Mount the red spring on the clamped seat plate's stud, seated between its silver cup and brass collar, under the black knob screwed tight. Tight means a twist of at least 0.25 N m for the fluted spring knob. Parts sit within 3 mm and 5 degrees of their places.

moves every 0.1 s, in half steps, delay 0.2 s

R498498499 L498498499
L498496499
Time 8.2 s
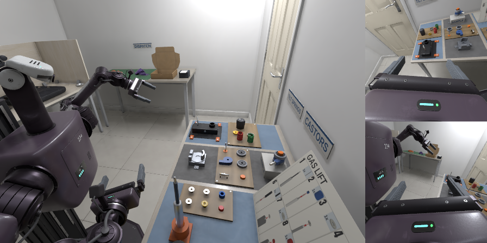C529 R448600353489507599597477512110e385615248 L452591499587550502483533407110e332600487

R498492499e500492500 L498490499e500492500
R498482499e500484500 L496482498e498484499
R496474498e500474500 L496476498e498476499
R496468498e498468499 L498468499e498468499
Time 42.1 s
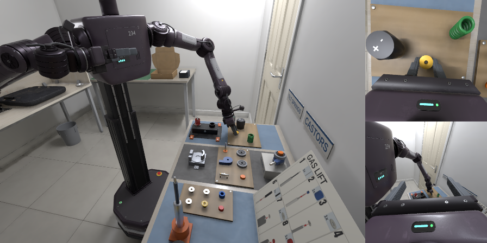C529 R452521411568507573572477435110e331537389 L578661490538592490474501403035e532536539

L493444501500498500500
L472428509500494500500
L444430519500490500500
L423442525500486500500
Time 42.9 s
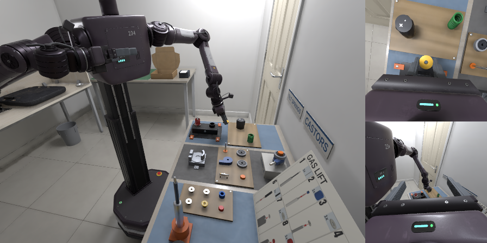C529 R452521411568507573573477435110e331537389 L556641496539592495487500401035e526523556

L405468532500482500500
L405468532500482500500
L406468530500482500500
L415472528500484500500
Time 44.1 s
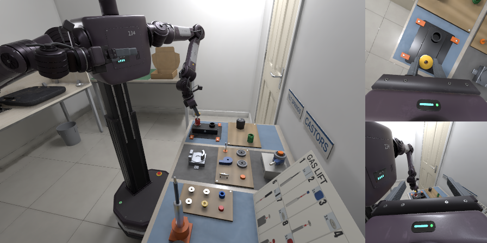C529 R452521411568507573572477435110e331536389 L518634509539592505512500401035e521519563

hold
hold
L499506502
L498512504
L498514504
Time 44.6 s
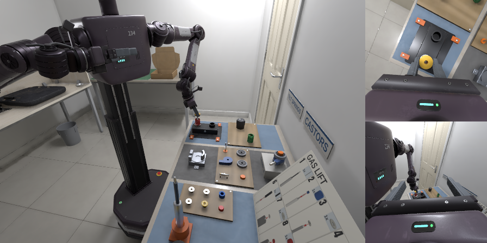C529 R452521411568507573572477435110e331536389 L518635508539592505512500401035e521519563

L497514501
L497516501
L499516502
L497516501
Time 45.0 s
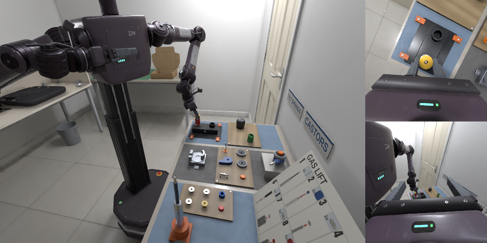C529 R452521411568507573572477435110e331536389 L518638509539592505512500401035e522522561

L497516501e509510484
L499510502
hold
hold
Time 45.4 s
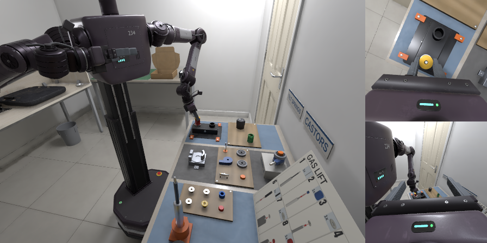C529 R452521411568507573572477435110e331536389 L518641509539592505512500401035e524523559

hold
L499500502
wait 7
L499500502500500500515
hold
hold
hold
hold
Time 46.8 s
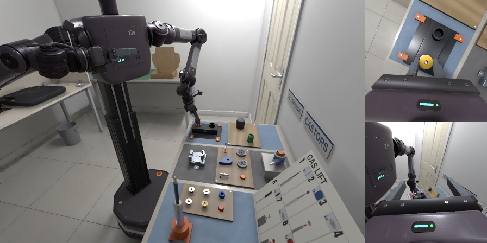C529 R452521411568507573572477435110e331536389 L518641509539592505512500401035e524523559

hold
L499494502
L506476501500496500500
L522462501497492503504
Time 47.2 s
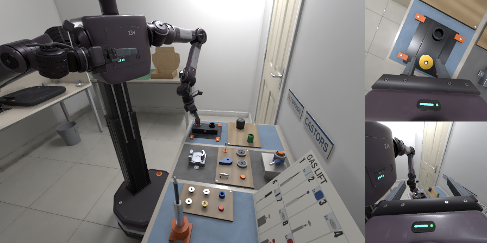C529 R452521411568507573572477435110e331536389 L518641509539592505512500401050e523523560

L553470499494486508500
L581484501494478513503
L595494503494472513500
L598498502493472515504
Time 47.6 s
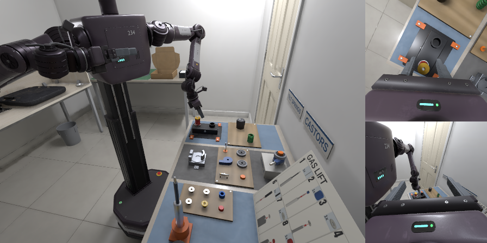C529 R451521411568507573572477435110e331536389 L532635509532595506526497403057e522518563

L596500501493474515500
L594498500493474515503
L592498500493474515500
L595498499492474514503
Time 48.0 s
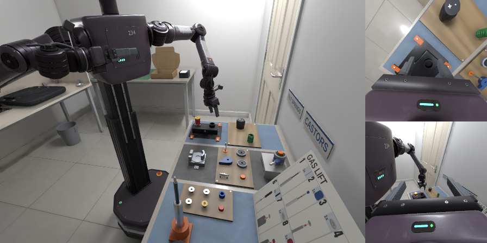C529 R452521411568507573572477435110e331536389 L553635509520598506545497411064e523518561

L595498499492472514500
L595498499493472515503
L590498499494474513500
L586502499495476511500
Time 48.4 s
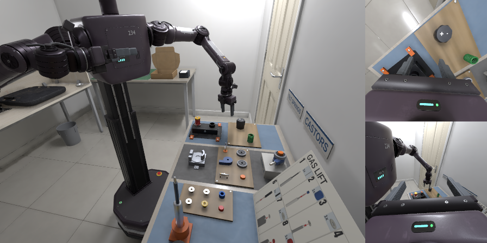C529 R452521411568507573572477435110e331536389 L572635509509600504561498421070e528522553

L570512501494480508500e531524435
L552522501495486506500
L530530502498492504500
L509532504500496500503
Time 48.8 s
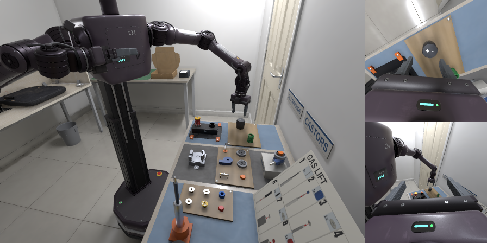C529 R452521411568507573572477435110e331536390 L588638508500600500572500431070e534527540

L501520503
L499506502
L497500501
hold
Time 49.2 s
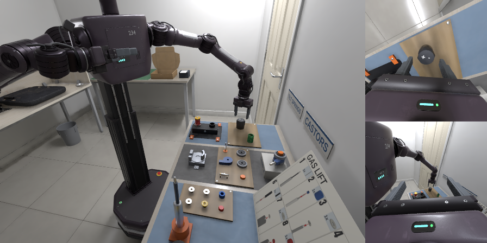C529 R452521411568507573572477435110e330536390 L589643509500600500574500432073e535530537

hold
hold
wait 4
L496496498
hold
